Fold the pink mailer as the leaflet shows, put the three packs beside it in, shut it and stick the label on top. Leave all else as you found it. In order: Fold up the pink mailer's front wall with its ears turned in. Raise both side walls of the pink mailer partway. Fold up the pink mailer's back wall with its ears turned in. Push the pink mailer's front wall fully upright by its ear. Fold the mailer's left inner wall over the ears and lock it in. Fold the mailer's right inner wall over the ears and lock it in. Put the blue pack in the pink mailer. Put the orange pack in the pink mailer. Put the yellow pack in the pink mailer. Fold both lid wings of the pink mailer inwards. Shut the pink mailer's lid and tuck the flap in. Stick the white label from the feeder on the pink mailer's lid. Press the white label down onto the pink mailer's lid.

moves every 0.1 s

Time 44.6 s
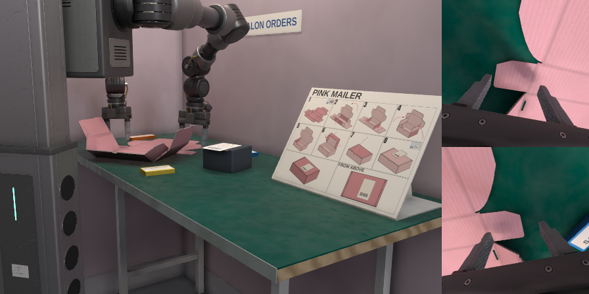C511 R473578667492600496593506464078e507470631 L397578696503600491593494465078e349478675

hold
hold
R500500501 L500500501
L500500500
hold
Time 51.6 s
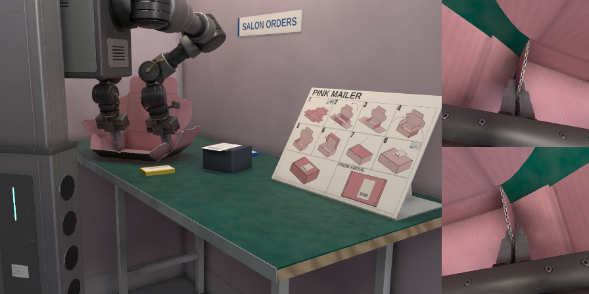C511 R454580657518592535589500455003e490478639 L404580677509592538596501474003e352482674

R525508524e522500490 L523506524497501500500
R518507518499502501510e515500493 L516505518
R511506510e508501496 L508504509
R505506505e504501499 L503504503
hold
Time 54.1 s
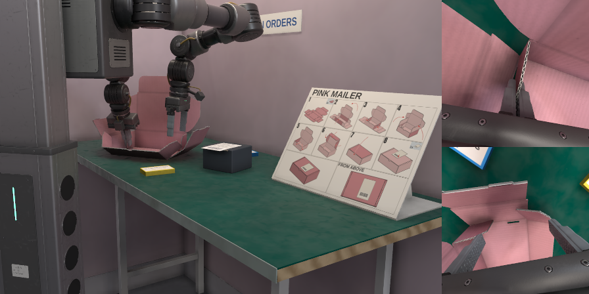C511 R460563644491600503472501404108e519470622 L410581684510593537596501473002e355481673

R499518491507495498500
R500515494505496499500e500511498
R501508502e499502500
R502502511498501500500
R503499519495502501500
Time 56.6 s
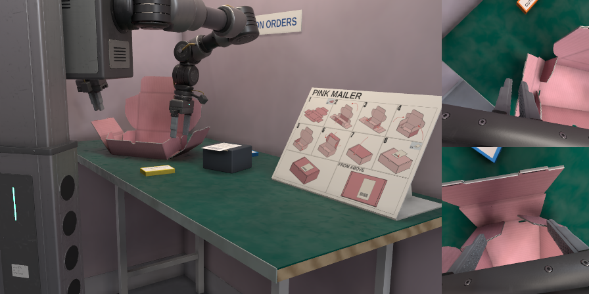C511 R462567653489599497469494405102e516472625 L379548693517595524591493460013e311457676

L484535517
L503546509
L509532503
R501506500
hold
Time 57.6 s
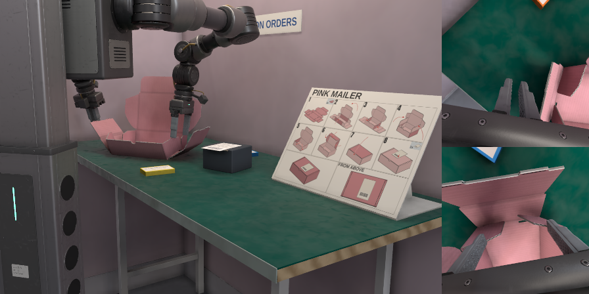C511 R462567653489599497470494405102e516472625 L376563698517595524591493460013e310468677

hold
L501501501
hold
hold
L515497495e515494503
R500506501499500500496 L528493489500499500505
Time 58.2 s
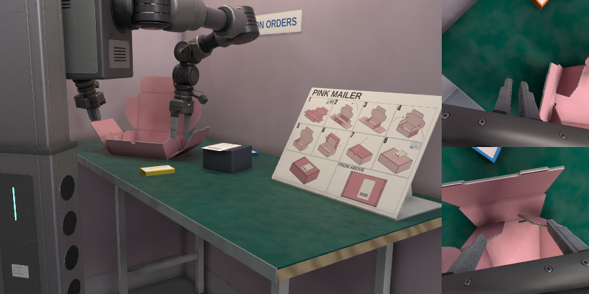C511 R462567653489599497470494405102e516472625 L379563697518595524591493460013e313467677

R498507506500503500500 L533487488
R495508510500506500478 L531484488499500499511
R494510510501506499500 L530486489498501497500
R494510507501504499474 L529490490498502495503
R495512505503504499500 L526494491498502494500
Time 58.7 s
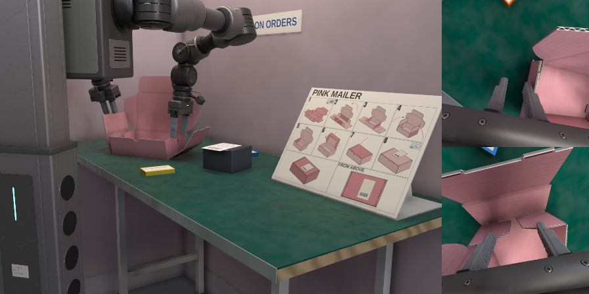C511 R461568657489599499463495407063e514474626 L396556690522595522591489460027e325464678

R495510504505504498480 L522498492498502495500
R497509502 L518501494498502495500
R497506500501501500500 L514502495498501496500
L507501498
L503501500499501499503
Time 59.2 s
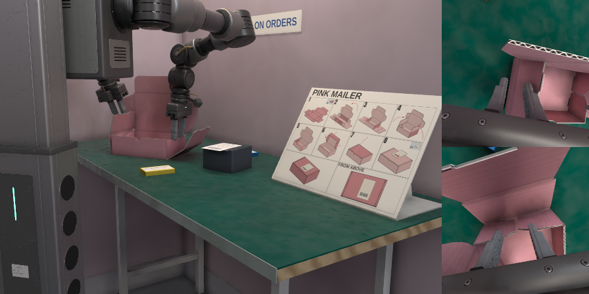C511 R460569658492600505459501409045e513475627 L404556687529594519589481458027e328466678

hold
hold
hold
hold
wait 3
L499500500
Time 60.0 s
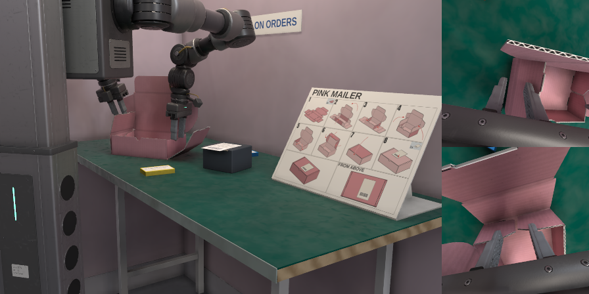C511 R460569658491600505459501409045e513475627 L404556687529594518588481457030e327467678

hold
hold
hold
R498504500499500500504 L507507499498502495515
L513513498496504489529
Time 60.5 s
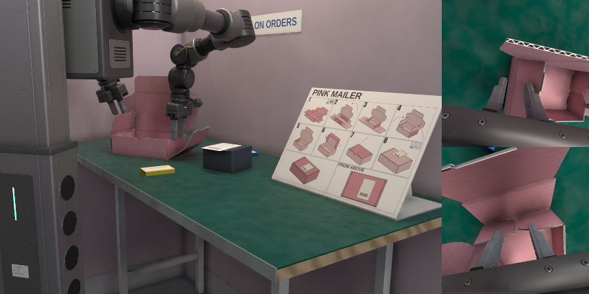C511 R460569658492600505459501409044e513475627 L405556687532593517587478457030e326468678

L514519498494505487500
L514521498494505486522e483528496
R499505500 L511518498496504489500
R501505499 L508514497497502493491
L507514496499500499500
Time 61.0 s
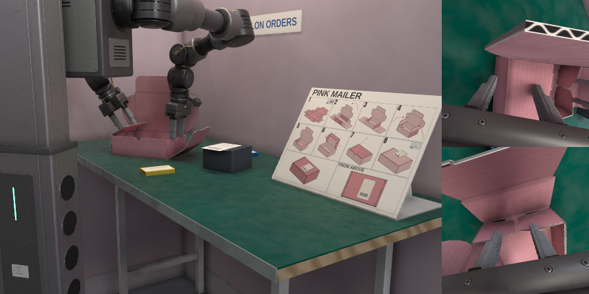C511 R459569658491600504459500409048e513474627 L411565685552585506577457454061e319481677

L507515496502499504490
L504516497505497511500
L502516498506495515497
R500505500 L500516498507494518500
R500505500 L501520496507495520494
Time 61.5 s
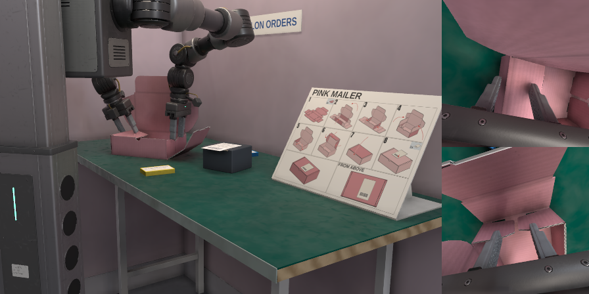C511 R459569658492600504459501409048e513475627 L412571685536591519587474458048e331480677

L503525495506497522500
L501528495505498523500
L499525501504498520500
L495515505504498514488
L490511505503499509500
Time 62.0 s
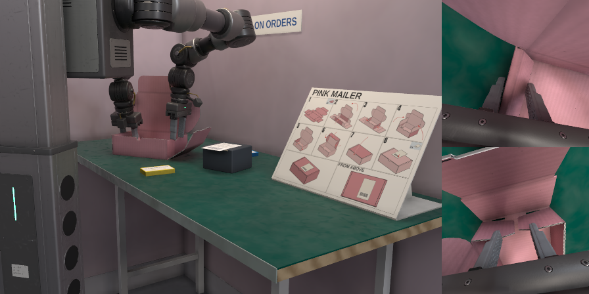C511 R460569658491600504459500409047e513475627 L412581684507595529593505464032e355483673

L491508504501499504490
R499505501 L489508505500500501490
L488508505499500500490
L488508505498501499490
L489508505498501499490
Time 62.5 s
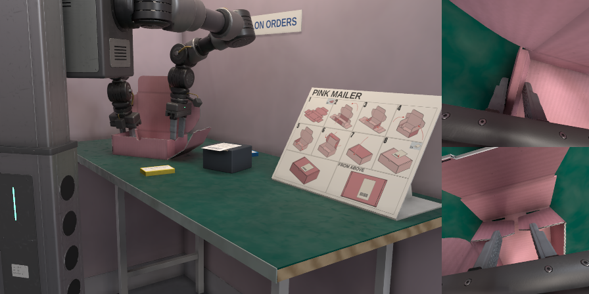C511 R459569658491600505459501409048e513475627 L412581685511595528593500462024e351483674

L489507506499501500476
L490507505
hold
R500505501 L495507503
hold
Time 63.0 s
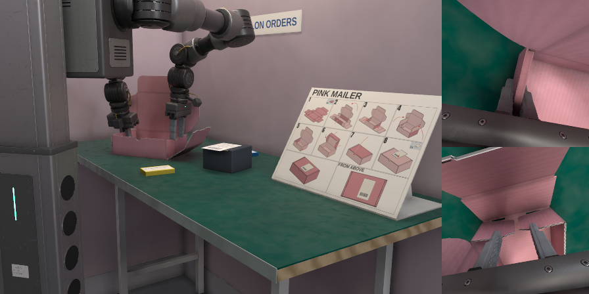C511 R459569658491600505459501409048e513475627 L410581685512595527592499461009e349483674

L496507503
R500505501
R501505501
hold
L497507503501499501507
L498508504506500498500e499502500
L500508505512501496500e497505500
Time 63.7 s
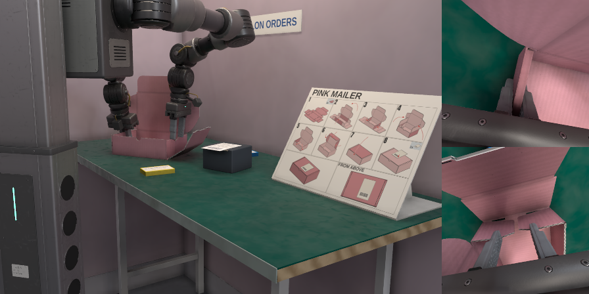C511 R459569658491600504459500409048e513475627 L410582686514593533592500460010e349483674

L500508504514501495500
L499510501513500495500
L499510500509500496500
L498512499507500496510
R500505501 L498513499507500497504
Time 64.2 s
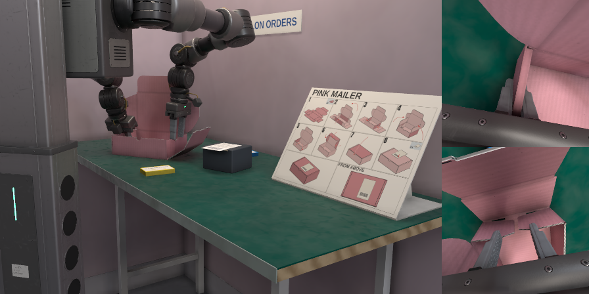C511 R459569658491600504459500409048e513475627 L411582687519588543592500460010e348486674

L498515500
hold
L499515501
hold
L499512501
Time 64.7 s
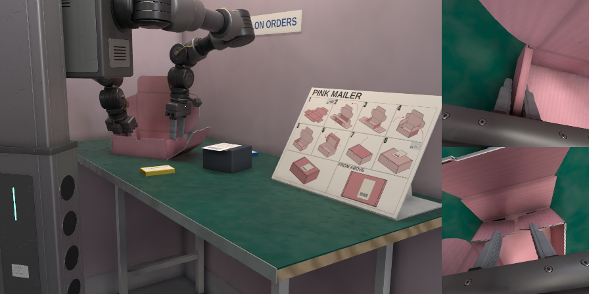C511 R459569658491600505459501409048e513475627 L411583687518589543592501460014e348486674

L498504500
L498495499506500497500
L499495498
L500497501
hold
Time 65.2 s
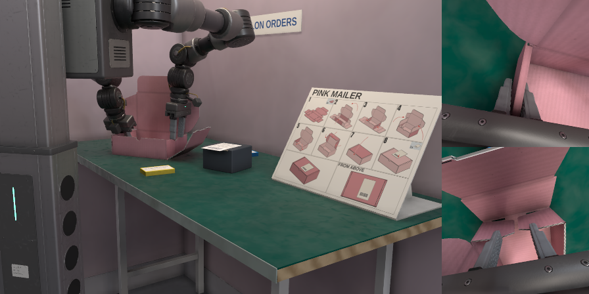C511 R459569658491600504459500409048e513475627 L410581686520586546592500460014e347486674

hold
L500500501
hold
R497505502500500500503 L500501501500500500497
R493504503
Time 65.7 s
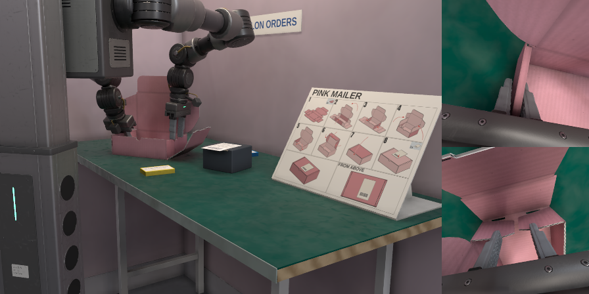C511 R459569658491600505459501409049e512475627 L410581686520586547592500460014e347486674

R489504504500499500510
R489505505 L500501501500500500497
R490506504499500500509 L499500501500500500497
R490505504
R492505502500500500510
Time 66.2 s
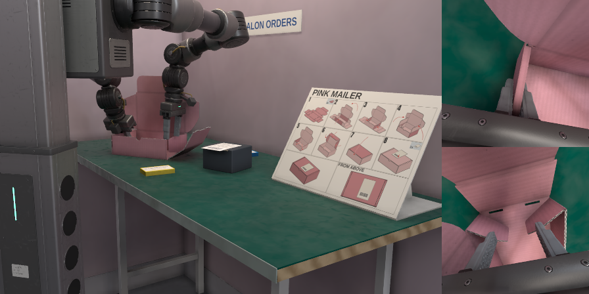C511 R454569661491600504460501409071e508475630 L410581686521586547591500460010e347486674

hold
hold
hold
R503495497499500500497e504493498
R511477494e514480492
R518462492501491498500e517468489
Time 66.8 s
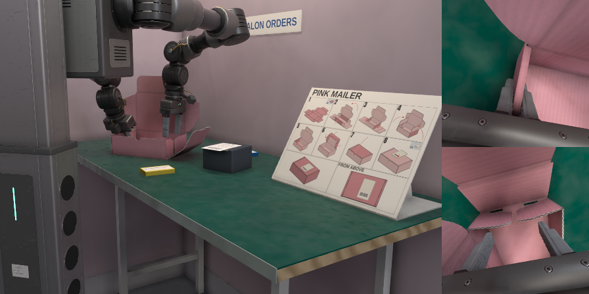C511 R455565660491600504459500409075e510471630 L410581687521586547592500460010e347486674

R522457490504476495497
R528464488505466492497 L501500500
R536475487505462490500
R541486486505461490497
R545494485505460490500
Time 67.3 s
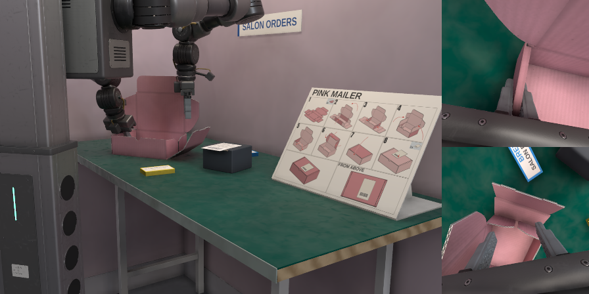C511 R472548653502599511519511402066e521457620 L410581687521586547592500460009e347486674

R546498485505461490497e532495465
R546500484506461491500e532498459
R539508488506461491497
R530522494506461490500
R518534501505467491497 L499501500
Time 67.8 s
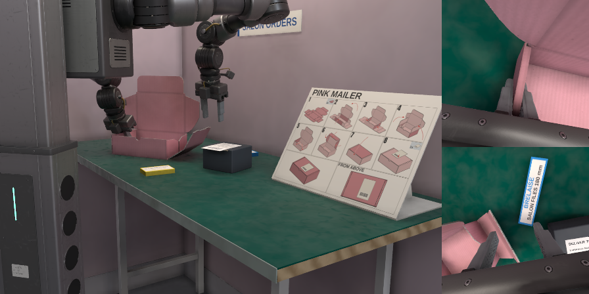C511 R494552646506596526581510443060e537460600 L410581686520586547592500460009e347486674

R504542507503478494500
R496536507502488497497
R496518504501495499500
R498503501500499500497
R499499500500500500500
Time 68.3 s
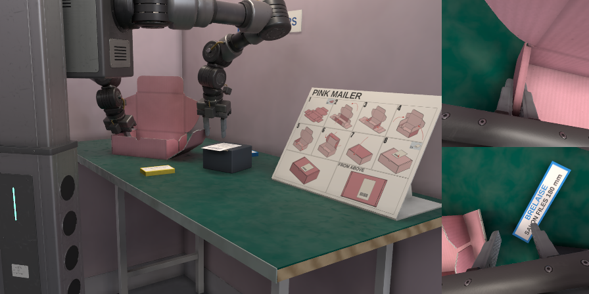C511 R495565649505595530592507462051e537469599 L410581687521586547592500460009e347486674

R499500500500500500497
hold
R499500500500500500497
R499500500
R499500500500500500497
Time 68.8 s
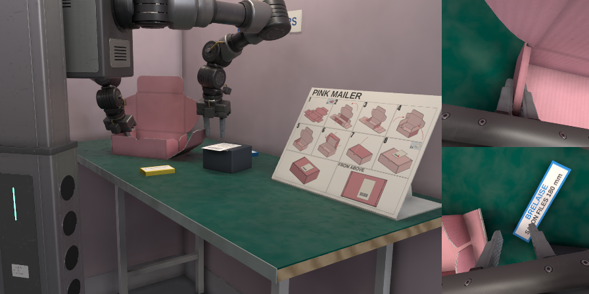C511 R495565649505595530592507462045e537469600 L410581687521586547592500460009e347486674

hold
R499500500500500500497
hold
R500500500500500500497
hold
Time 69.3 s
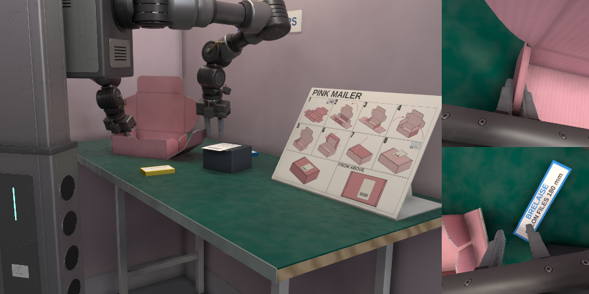C511 R494565649505595530592507462036e537469600 L410581687521586547592500460009e347486674

R500500500500500500497
hold
R500500500500500500497
hold
R500500500500500500497
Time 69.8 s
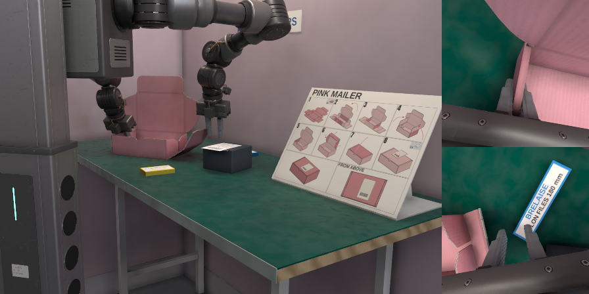C511 R495566649505595530592507462030e537470600 L410581687521586547592500460009e347486674

hold
R500500500500500500497
hold
R499500500500500500497
hold
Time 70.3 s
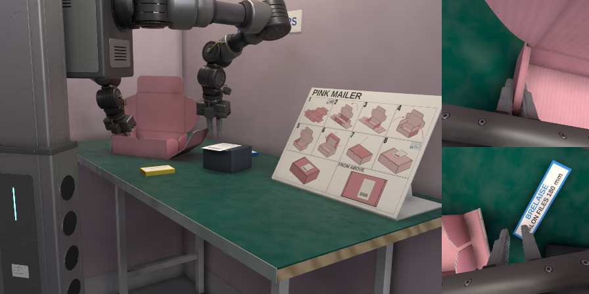C511 R495566649505595530592507462021e537470600 L410581687521586547592500460009e347486674

R500499500500500500497
hold
R496499502500500500495
R486498509500499500500
R478494514500498500504e486494524
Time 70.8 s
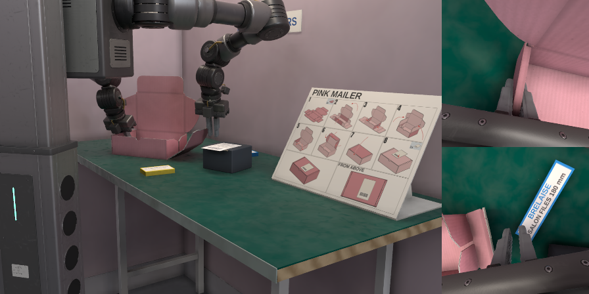C511 R492565650505595530592507463013e536469602 L410581687520586547592500460009e347486674

R476487513e484488525
R476482511500499501507
R477484510501499502500
R476487510502499503504
R474489511502499504500
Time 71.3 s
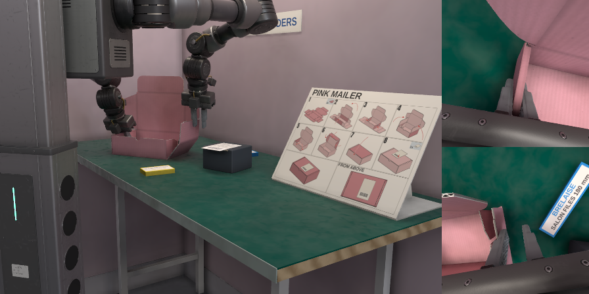C511 R479557656502595531593510465025e528464613 L410581687521586547592500460009e347486674

R473493512502498505504
R473497512502498507500
R474502511503498508517
R480508510504497510500
R485514508505496512517
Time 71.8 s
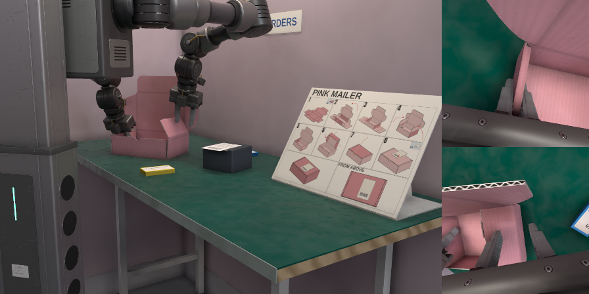C511 R465557663488593536592524469045e526468615 L410581687521586547592500460010e347486674

R488518507506495514500e516525478
R490519506506496513500e514527478
R493516503504497510500e510523482
R495514502502498505492e505515491
R494514502500500499500e494509506
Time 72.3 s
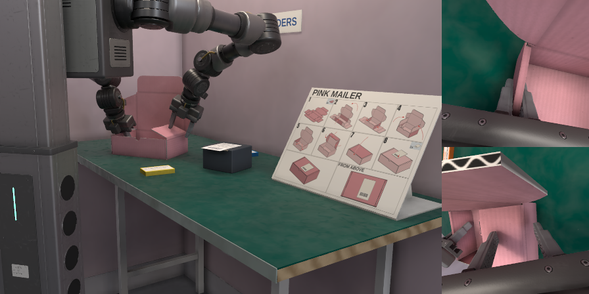C511 R460565665468585542587544478060e532480606 L410581687520586547592500460009e347486674

R493515501497502494491e485504519
R495516500495504488500
R499516498493505484496 L501500500
R499518498491505482500 L501500500
R500519499491505481495
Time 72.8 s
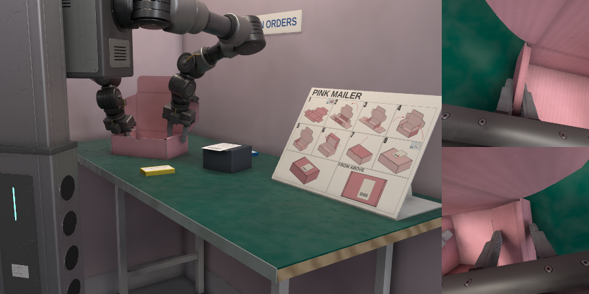C511 R458573665489593536592523468047e518480622 L410581686520586547592500460010e347486674

R502517499492505481500
R503518499493505484500
R505518499494504487500
R507514499496503491488
R508509498498501494500
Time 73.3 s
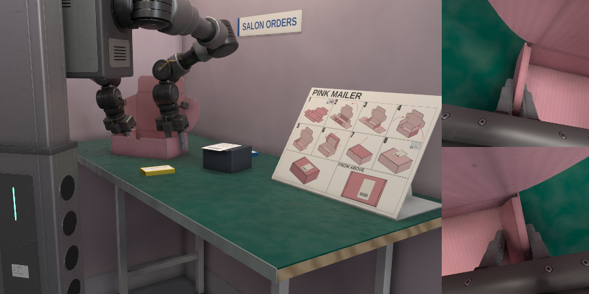C511 R460581665517595525591494459032e499483635 L410581686520586547592500460010e347486674

R507505498499500498490
R506503497500500501490
R506502497501499503490
R505502498501498504490
R504502499501498503491
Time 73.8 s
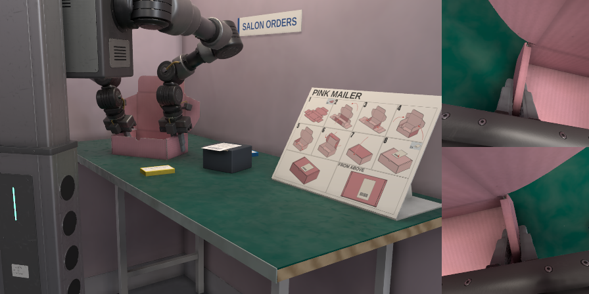C511 R462582664513596526592499461014e504483632 L410581686521586547592500460010e347486674

R503502500501499501493
R501501500500500500495
R501501500500500500495
R501501500500499500495
hold
hold
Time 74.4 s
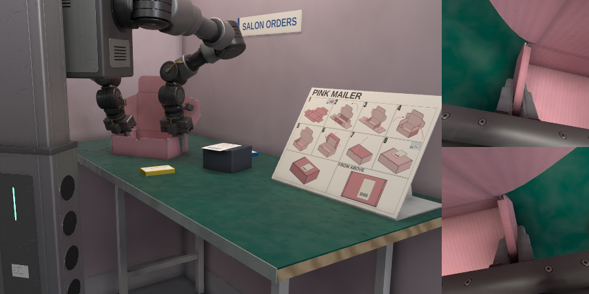C511 R463582664511596527592500461009e505483631 L410581686521586547592500460010e347486674

R501502500506499497507e497501502
R501503500512499495500
R501505500515499493500
R500508498514499494500
R499509497511499496500
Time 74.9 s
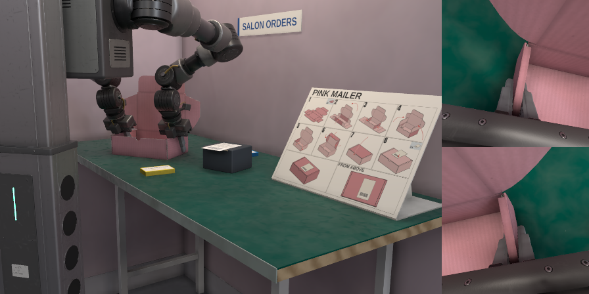C511 R463582665518589542592500460010e503485632 L410581686521586547592500460010e347486674

R499511496509498496510
R499513496509498496504
R501515497508499496497
R502516497507500496500
hold
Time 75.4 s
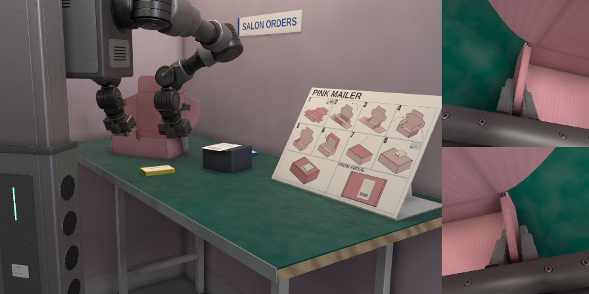C511 R463582665517589543592501461017e503486632 L410581686521586547592500460010e347486674

R502515498508500496497
R502513497
R502504496508500496500
R501496495507500496504
R502496497
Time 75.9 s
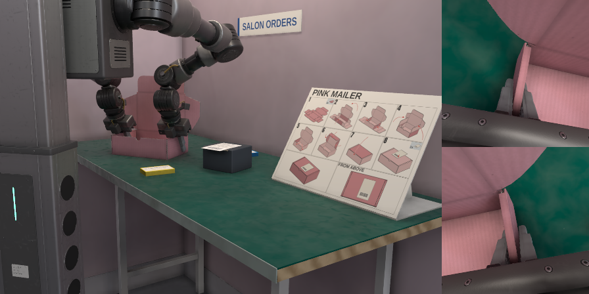C511 R462581664518588544592500462014e503486632 L410581686521586547592500460010e347486674

R501497501506500497500
hold
hold
hold
hold
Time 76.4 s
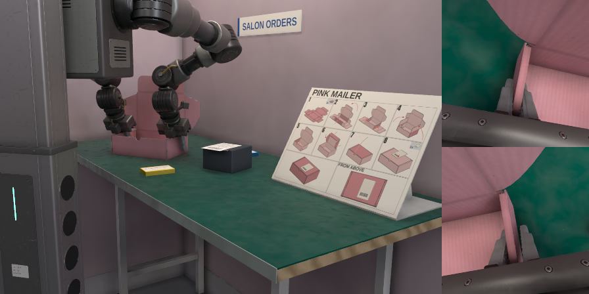C511 R463581664520586547592500462018e502486632 L410581686521586547592500460010e347486674

R500499500501501500504 L499499500500499500513
R499495498499501500500 L498495499499498501500
R497481493494500503500 L496481494494498503500
R494467488489500505500 L495467487489500505500e503469504
R494460485486500506500e507458501 L494461484486500506500
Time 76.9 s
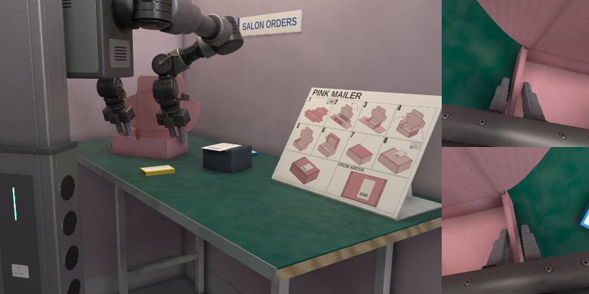C511 R461571660515592537592500461022e503479633 L408571683516591537592500461023e347479676

R494459483485500506500e506449502 L492460483484500507500
R496461481485500506500 L489462483484500507500
R498464481485500506500e507478495 L488464484486500506500e495467501
R499477487490500504500e509478493 L492478489491500504500e499476500
Re502484498 L497493496
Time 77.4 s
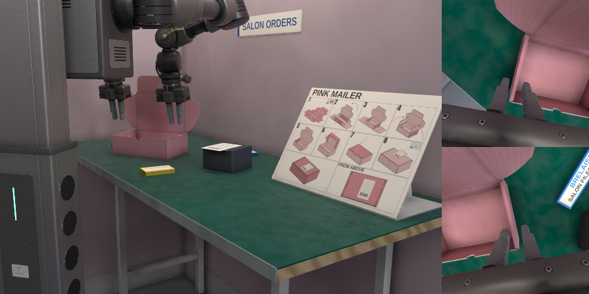C511 R460554652507598517592500461022e508460631 L403555676507598517592501461023e345462677

hold
hold
hold
hold
L501499499
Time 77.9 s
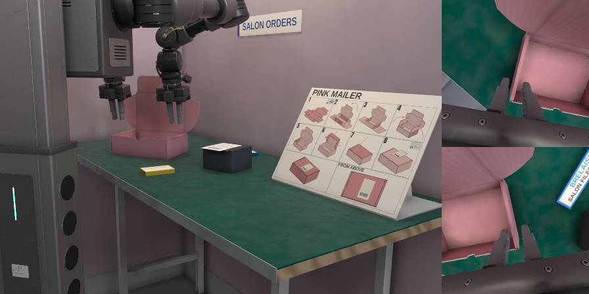C511 R460555652507598516592500461022e507459631 L403555676506598516592501461023e345461677

R501499500
L500500499
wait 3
L499500500
R500500499 B500500499
R501500499500501500500 L498500500500499500500 B500500497
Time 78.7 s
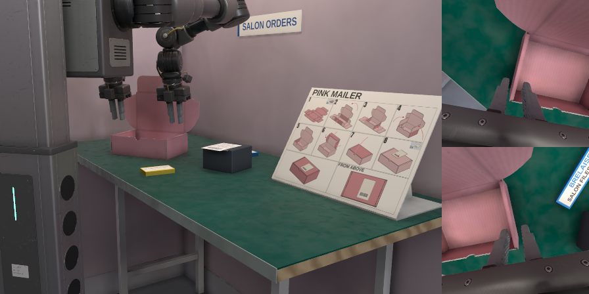C511 R460554652507598516592500461022e508459631 L403555676506598516592500461023e345461677

R503500498 L498500500 B500500494
R504500497500501500500 L497499500 B500500491
R504500497500501500500 L496499500500499500500 B500500489
R504500497500501500500 L494500501 B500500488
R503500497500501500500 L492500501500498500500 B500500486
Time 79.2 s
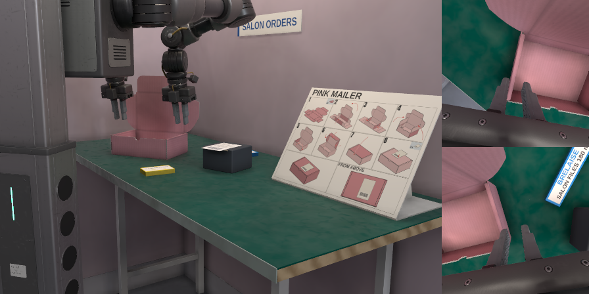C511 R466554648508598516590500456022e512459626 L406555676507598516591500459023e348461679

R502500498 L490500501500497500500 B500500485
R502500498500501500500 L488500502500497500500 B500500483
R502500498 L487500502500497500500 B500500482
R502500498 L486500501500497500500 B500500481
R502500498 L484500502500497500500 B500500479
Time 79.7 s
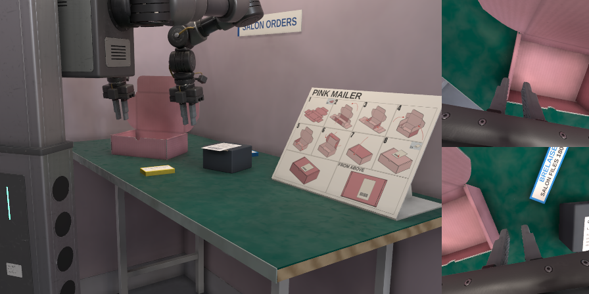C511 R473555641509598515586500449022e518459616 L407555675507598516591500458023e350461682

R502500498500501500500 L484500502500496500500 B500500478
R502500498 L483500502500496500500 B500500478
L482500503500496501500 B500500477
R501499499 L480500503500496501500 B500500476
L481500502500495500500 B500500476
